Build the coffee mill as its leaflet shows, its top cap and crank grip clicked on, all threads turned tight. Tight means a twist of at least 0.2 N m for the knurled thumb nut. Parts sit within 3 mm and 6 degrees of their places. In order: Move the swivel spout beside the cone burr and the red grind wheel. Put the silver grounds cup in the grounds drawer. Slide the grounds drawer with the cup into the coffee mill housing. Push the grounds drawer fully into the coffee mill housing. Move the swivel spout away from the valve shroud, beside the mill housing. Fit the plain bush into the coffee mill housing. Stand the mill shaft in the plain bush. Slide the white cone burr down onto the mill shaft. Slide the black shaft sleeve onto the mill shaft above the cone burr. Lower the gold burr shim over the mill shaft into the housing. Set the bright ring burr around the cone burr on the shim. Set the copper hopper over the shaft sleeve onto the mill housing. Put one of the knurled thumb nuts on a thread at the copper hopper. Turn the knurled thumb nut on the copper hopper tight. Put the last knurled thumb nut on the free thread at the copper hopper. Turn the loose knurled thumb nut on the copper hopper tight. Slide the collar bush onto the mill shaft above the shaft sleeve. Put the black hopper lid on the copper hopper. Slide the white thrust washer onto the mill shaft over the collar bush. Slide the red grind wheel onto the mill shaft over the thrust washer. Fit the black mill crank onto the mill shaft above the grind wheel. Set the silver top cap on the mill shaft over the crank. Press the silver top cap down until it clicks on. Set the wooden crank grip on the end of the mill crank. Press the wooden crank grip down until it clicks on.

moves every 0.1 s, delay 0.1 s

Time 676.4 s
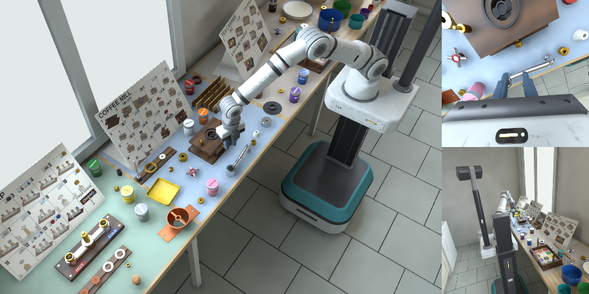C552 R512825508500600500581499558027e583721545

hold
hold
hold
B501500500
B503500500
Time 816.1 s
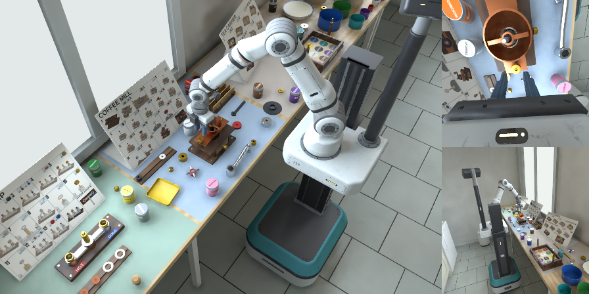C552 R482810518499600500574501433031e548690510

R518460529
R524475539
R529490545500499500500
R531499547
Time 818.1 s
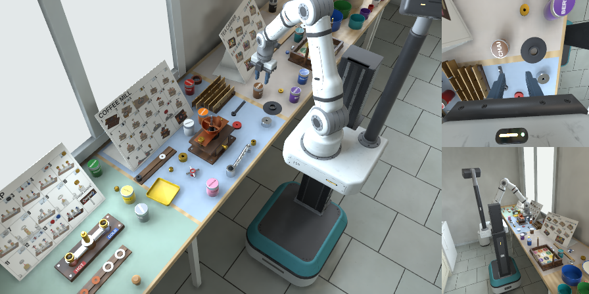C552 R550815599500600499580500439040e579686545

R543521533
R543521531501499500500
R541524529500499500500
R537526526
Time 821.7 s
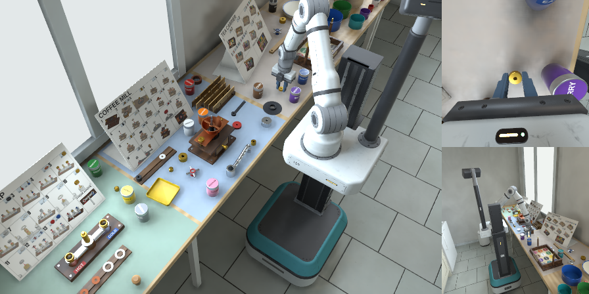C552 R577846619500600500581500441026e587707577

R489451489
R481456481
R472470472
R465483464
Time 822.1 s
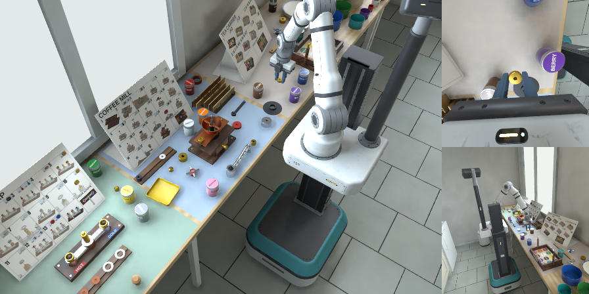C552 R571828613500600501581500441026e587695563

R462491460
R461493459
R462493459
R463493459500499500500
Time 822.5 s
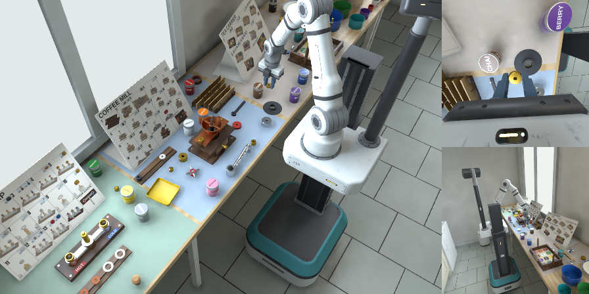C552 R554823595500600501581500441026e579688549

R462493459
R461493460
R460493462499500501500
R459492463
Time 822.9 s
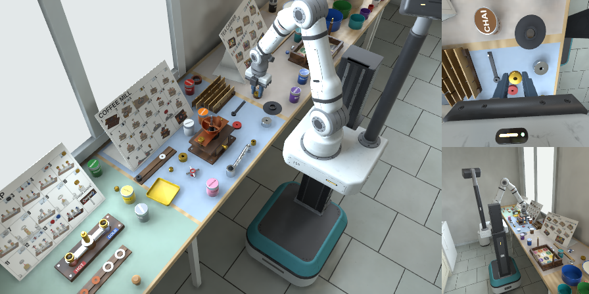C552 R541821580501600501581500442026e574686541

R457492464
R456492465
R455492466
R456493466
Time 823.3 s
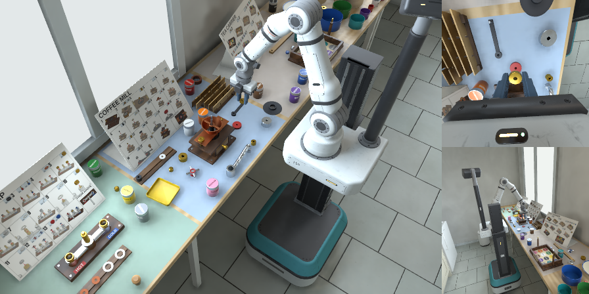C552 R523818565500600501581500442026e568685532

R457496467
R460500469499499500500
R471507479
R484512489
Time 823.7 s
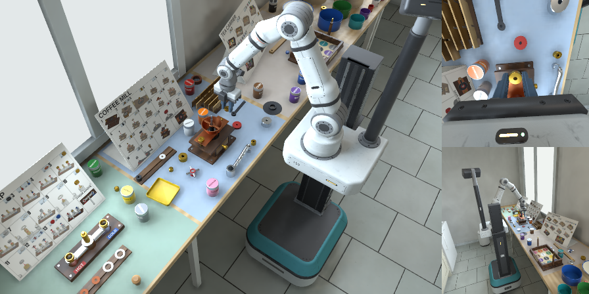C552 R506817551501600500582500443026e558687526

R495509496500500501500
hold
R500500500
hold
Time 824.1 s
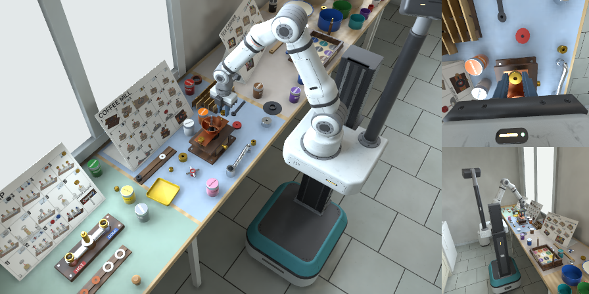C552 R505819550500600500582500443026e556688526

hold
hold
R499500497
R497500495
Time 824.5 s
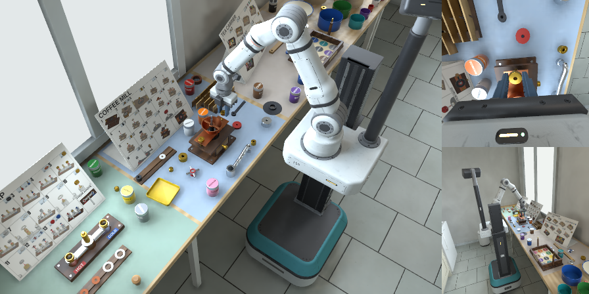C552 R504820550500600500582500443026e556688526

R496501494
R496501494
R497503496
R499505499
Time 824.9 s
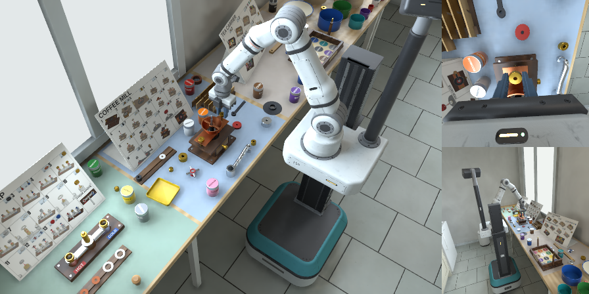C552 R503820548500600501582500443026e555688525

R500506500
R500506500
R500506500
R500506500
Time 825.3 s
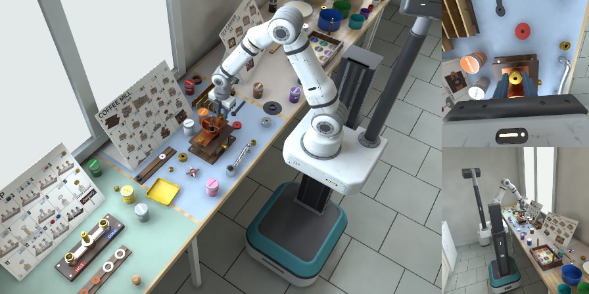C552 R503823547500600500582500443026e553690526

hold
hold
R500500500
hold
R500500500500500500490
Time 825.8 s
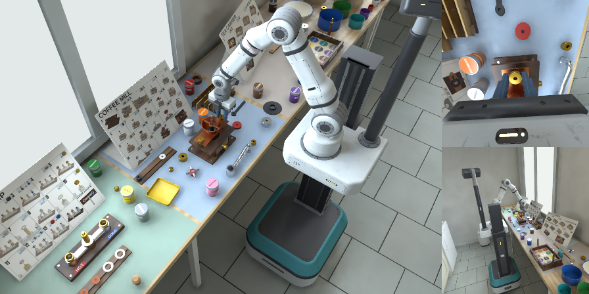C552 R503824547500600500582500443026e553690526

R500501500
R500502500500504500500
R500501500500522500500
R500500501500542500500
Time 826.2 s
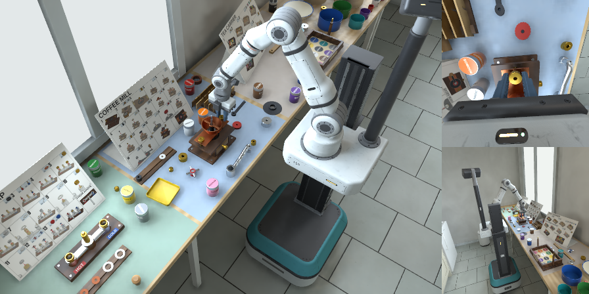C552 R503825547500600500579500439026e552691526

R500500501500553500500
R500500501500552500500
R500500501500534500500
hold
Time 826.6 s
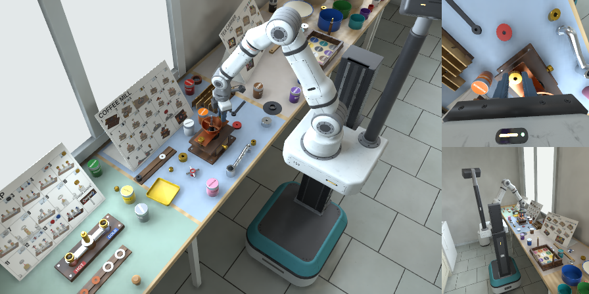C552 R503825547500600500528500404026e552691526

hold
hold
R500500501500500500510
R500500501500500500505
hold
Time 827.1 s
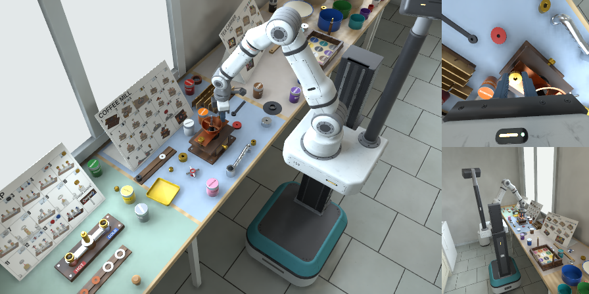C552 R503825547500600500516500401026e552691526

hold
hold
R500499500
R500498500500488500500
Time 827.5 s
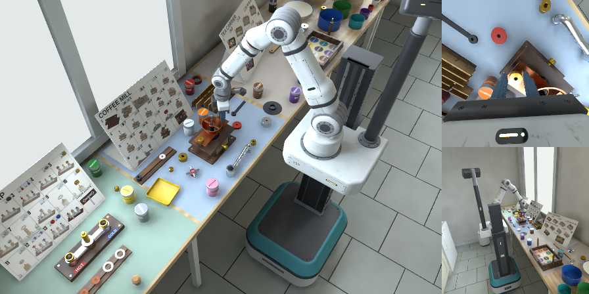C552 R503825548500600500517500401031e552691526

R500498500500467500500
R500498500500451500500
R500498500500446500500
R500497500500445500500
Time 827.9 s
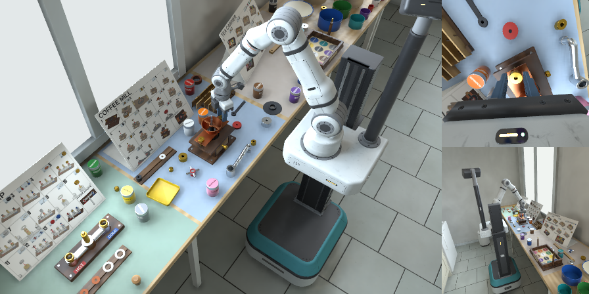C552 R503824548500600500561500421031e553690526

R500497499500445500500
R500498500500445500500
R500498500500445500500
R500498500500445500500
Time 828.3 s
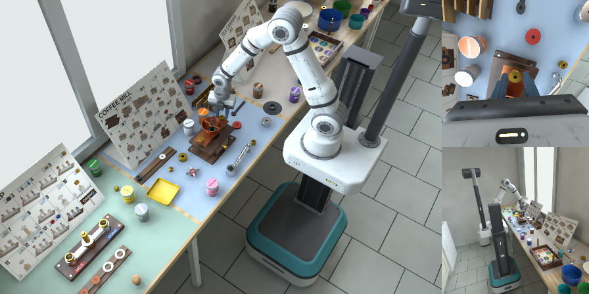C552 R503823548500600500599500487031e553690526

R500499500500444500500
R500500500500444500500
R500500500500445500500
R500500500500445500500
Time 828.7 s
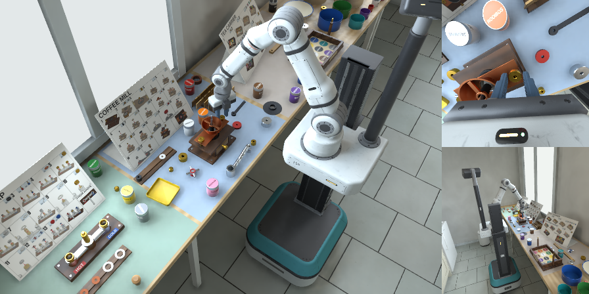C552 R503823547500600500579500561031e554690526

R500500500500445500500
R500500500500445500500
R500500500501445500500
R500500500501445500500
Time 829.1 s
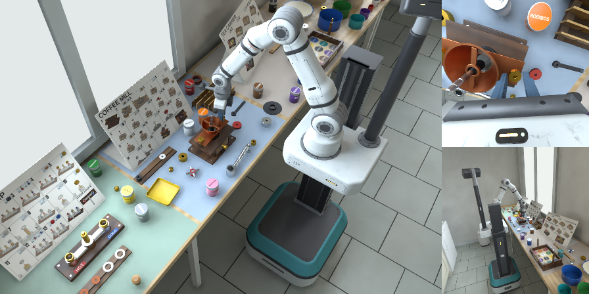C552 R503823548500600500503500600031e554690526

R500501500500445500500
R500502500500445500500
R500502500500444500500
R500502500500444500500
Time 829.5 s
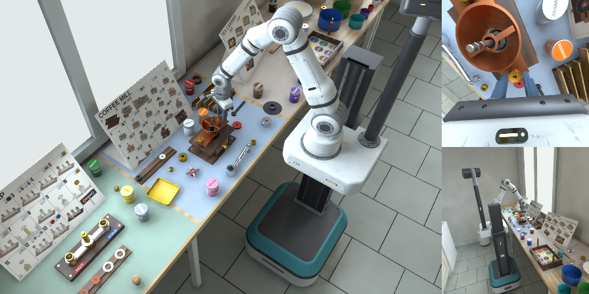C552 R503823548500600500439500579031e553690526

R500502500500445500500
R500502500500457500500
R501502500500477500500
R500502500
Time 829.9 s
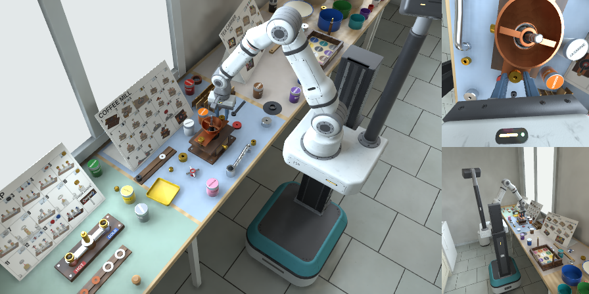C552 R503824547500600500403500524031e553690526

hold
hold
R500500500501500500486
hold
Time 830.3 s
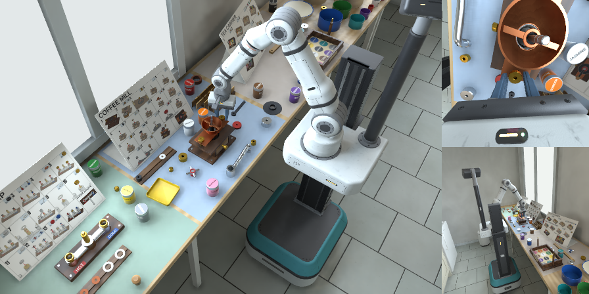C552 R503825548500600500402500522031e552691527

hold
hold
R500500500500504500500
R500500500500522500500
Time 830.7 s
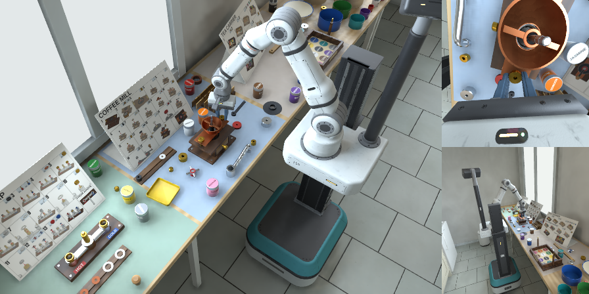C552 R503825548500600500403500523024e552691526

R500500500500542500490
R500500500500553500500
R500500500500555500500
R500500500500555500500
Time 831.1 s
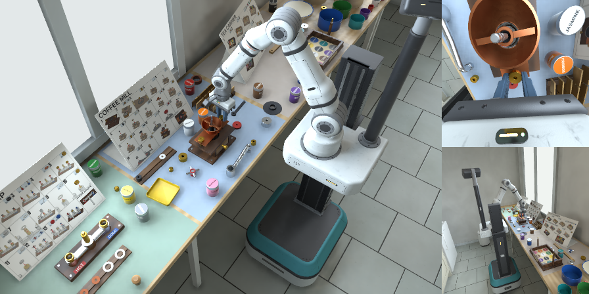C552 R503825547500600500438500579024e552691526

R500500500500555500500
R499500500500555500500
R499500501500556500500
R499500501500556501500
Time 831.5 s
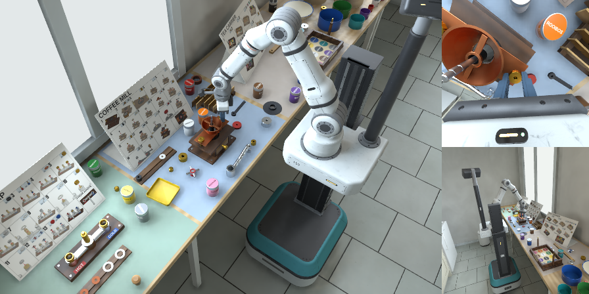C552 R503825547500600500502500600024e552691526

R499500501500555500500
R499500501500555500500
R499500501500555500500
R500500502500556500500
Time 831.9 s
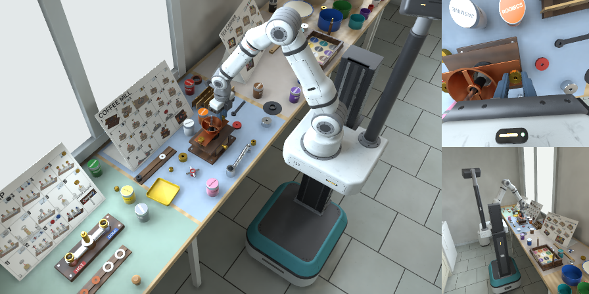C552 R503825547500600500572500569024e552691526

R500500502501556500500
R500500502501555500500
R500500502500555500500
R500500502500555500500
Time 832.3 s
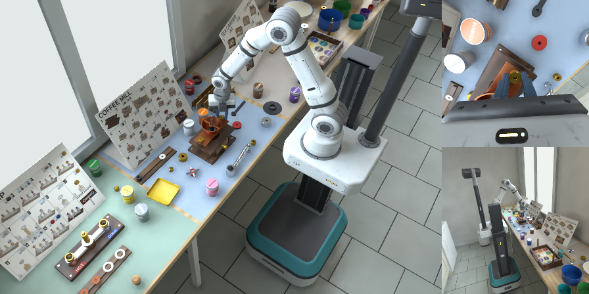C552 R503825547500600500600500498024e552691526

R501500502501555500500
R501500502501555500500
R501500502500555500500
R501500502500556500500
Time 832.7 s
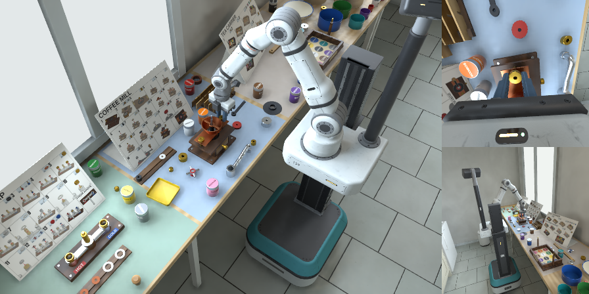C552 R503825547500600500562500421024e552691526

R501500502500552499500
R502500501500533499500
R502500501500513500500
hold
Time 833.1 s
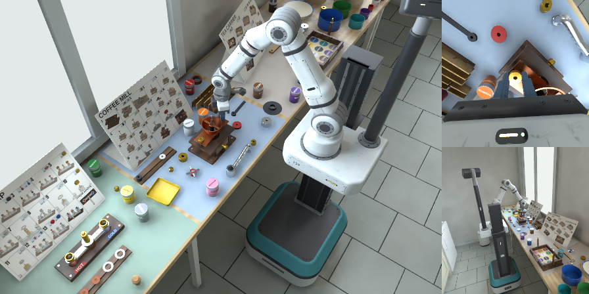C552 R502825547499600500517500401024e552691526

hold
R502500501500500499510
R502500501501500499507
hold
R501500501500499500500
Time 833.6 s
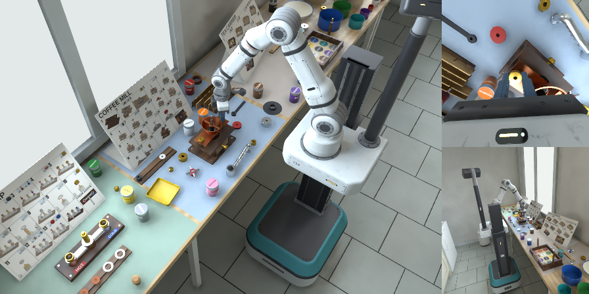C552 R502825547500600500516500401025e552691526

hold
hold
R501499500500496500500
R501498500500478500500
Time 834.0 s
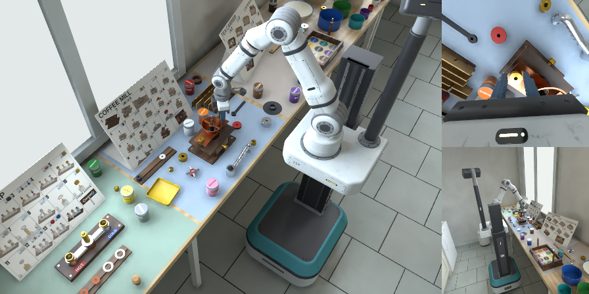C552 R503825548500600500517500401031e552691527

R500497500500458500500
R500498500500447500500
R500498500500445500500
R500498500500445500500
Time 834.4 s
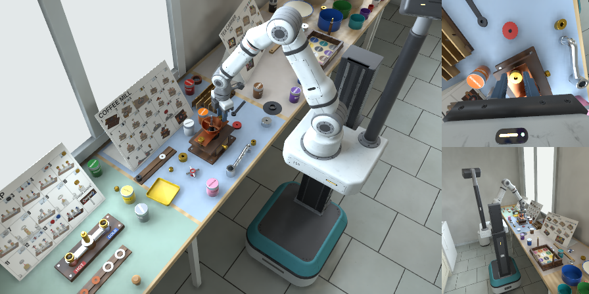C552 R503824548500600500569500427031e553690526

R500497500500445500500
R500497500500445500500
R500498500500445500500
R500499500500445500500
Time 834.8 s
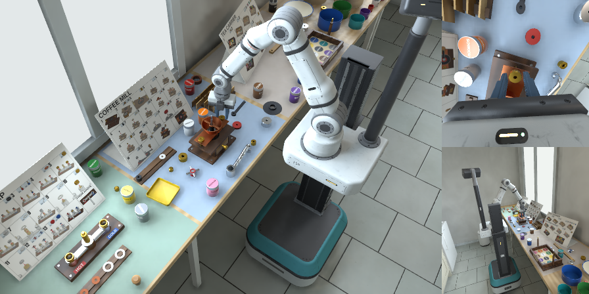C552 R503823548500600500600500497031e553690526

R500499500500445500500
R500500500500445500500
R500500500500445500500
R500500500500445500500
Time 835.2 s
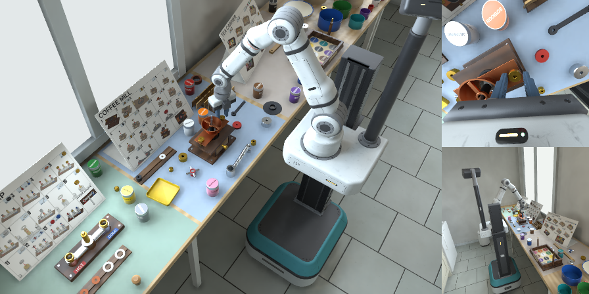C552 R503823548500600500579500561031e554690526

R500500500500444500500
R500501500500444500500
R500502500500448500500
R500504500500467500500
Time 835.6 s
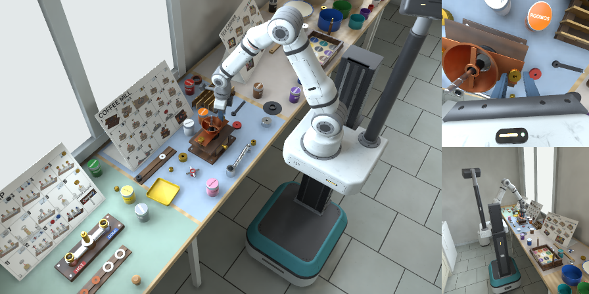C552 R503823548500600500503500600031e553690526

R500506500500487500500
hold
hold
hold
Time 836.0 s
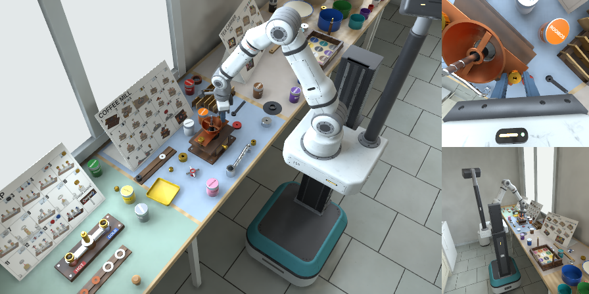C552 R503825548500600500483500599031e552691527

R500500500500500500485
R500500500
hold
hold
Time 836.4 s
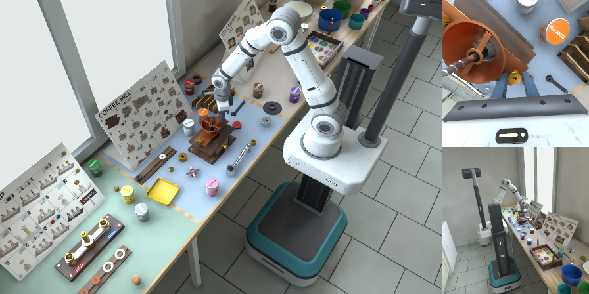C552 R503825548500600500483500599027e552691527

hold
hold
R500500501500512501500
R500500501500533500500
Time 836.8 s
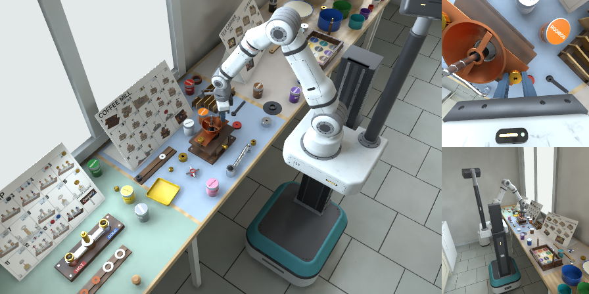C552 R503825547500600500488500599024e552691527

R500500501500549500500
R500500501501555500500
R500500501501556500500
R500500501500556500500
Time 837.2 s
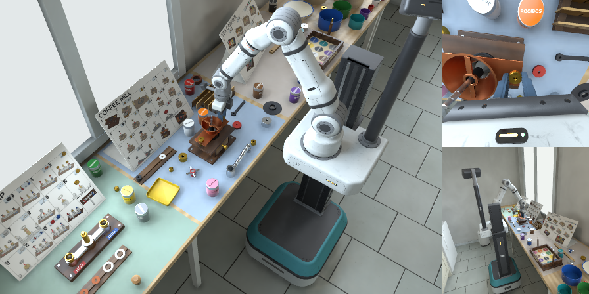C552 R503825547500600500549500587024e552691526

R500500501500556500500
R500500501500556500500
R500500501500556500500
R500500501500556500500
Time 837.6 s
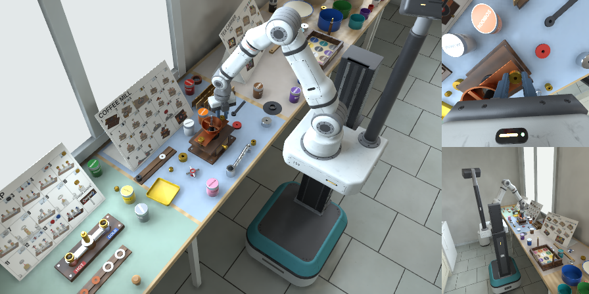C552 R503825547500600500596500527024e552691526

R500500502500556500500
R501500502500556500500
R501500501500556500500
R501500501500556500500
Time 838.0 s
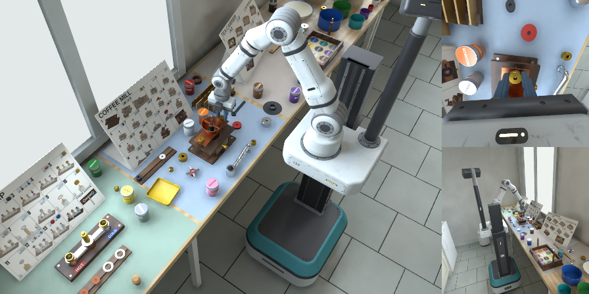C552 R503825547500600500582500443024e552691526

R501500501500556500500
R501500501500556499500
R501500501500544499500
R501500501500523500500
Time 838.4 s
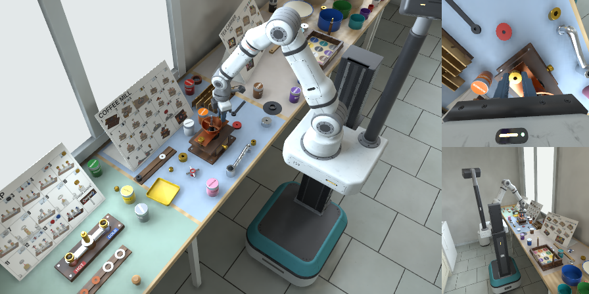C552 R503825547500600500528500404024e552691526

hold
hold
R501500501500500500510
R501500501500500500507
hold
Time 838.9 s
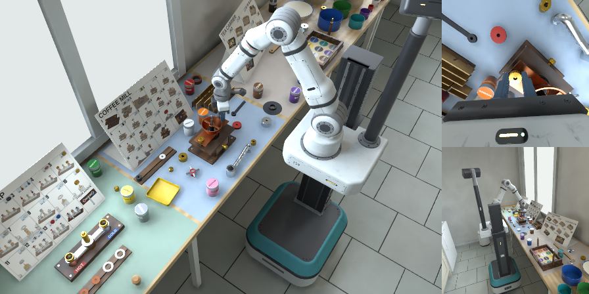C552 R503825547500600500517500401024e552691526

hold
hold
R500499500
R500498500500497500500
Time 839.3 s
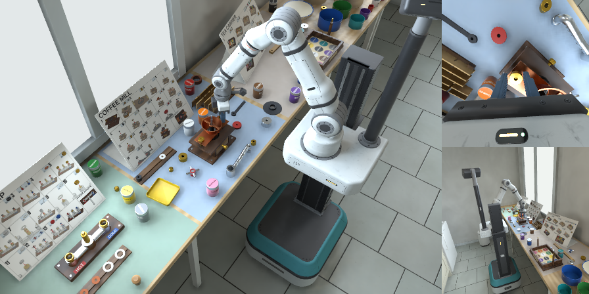C552 R503825548500600500517500401031e552691527

R500498500500479500500
R500498500500458500500
R500498500500447500500
R500498500500445500500
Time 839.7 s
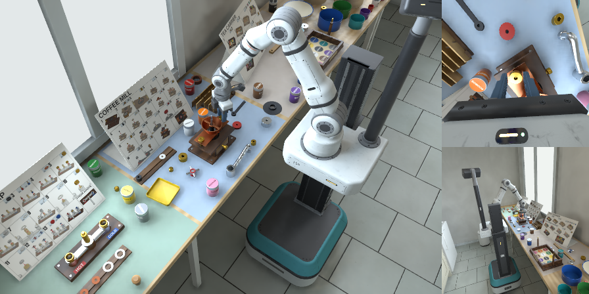C552 R503824548500600500553500415031e553690526

R500498500500445500500
R500497500500445500500
R500497500500445500500
R500498500500445500500
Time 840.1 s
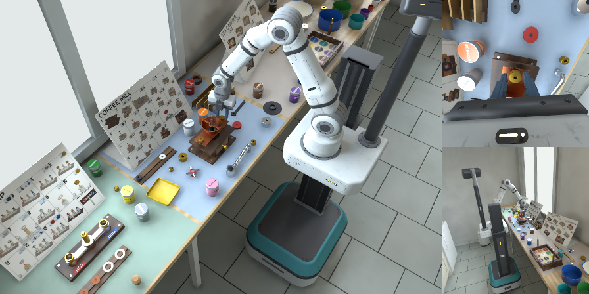C552 R503823548500600500599500487031e553690526

R500499500500445500500
R500499500500445500500
R500500500500444500500
R500500500500444500500
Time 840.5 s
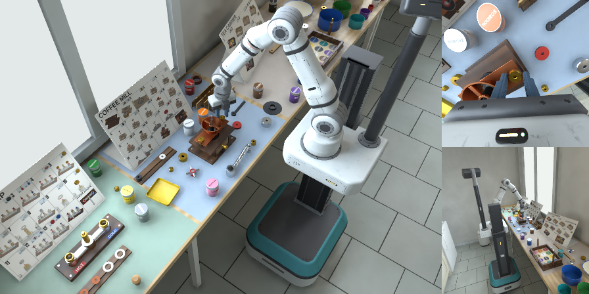C552 R503823548500600500585500553031e553690526

R500500500500445500500
R500500500500445500500
R500500500500445500500
R500500500500445500500
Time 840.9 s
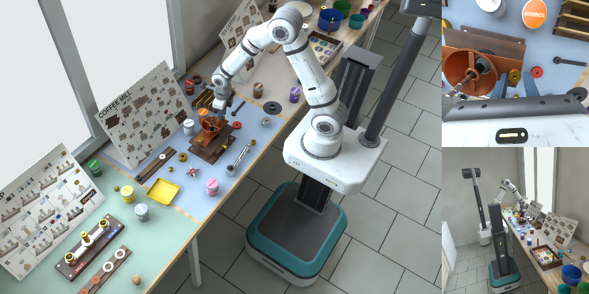C552 R503823548500600500522500597031e553690526

R500501500500445500500
R500501500500445500500
R500502500500445500500
R500502500500445501500
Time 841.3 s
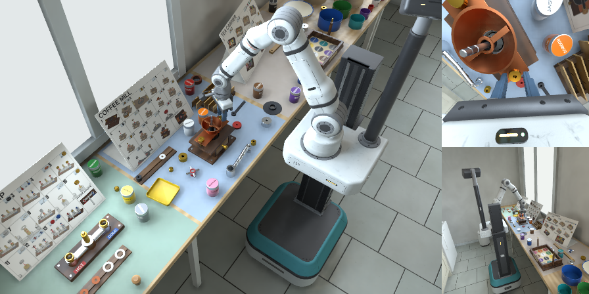C552 R503823548500600500439500579031e553690526

R500502500500445501500
R500502500500445500500
R500502500500444500500
R500502500500448500500
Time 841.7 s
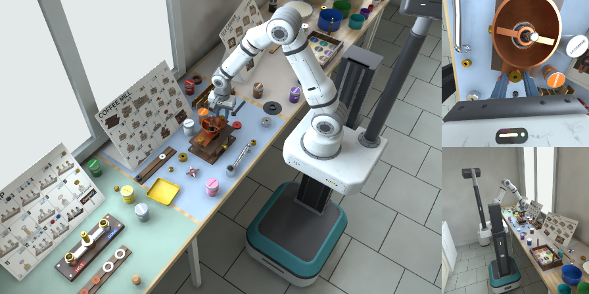C552 R503824548500600500401500513031e552691526

R501501500500467500500
R500501500500487500500
hold
R500500500
